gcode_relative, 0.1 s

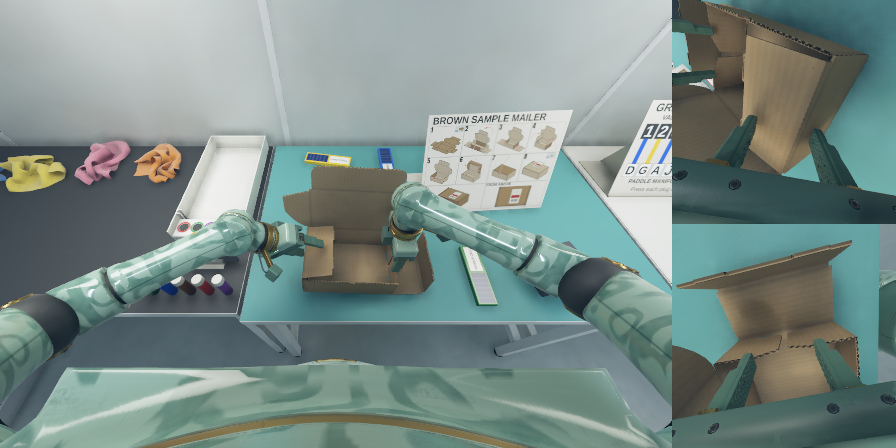R 407 -151 85, 2 -1 -100, -100 0 -2, 67. L 417 70 100, 25 -63 -73, 1 76 -65, 61. Base. Head 0 55. Camera 96 1 667, 57 0 -82, 0 -100 0

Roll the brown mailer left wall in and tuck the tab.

T1 G91 G1 X0.0 Y0.0 Z0.0 A0.0 B0.0 C0.0 S67.6
T2 G91 G1 X-0.6 Y1.7 Z-4.5 A3.2 B-0.9 C0.3 S57.7
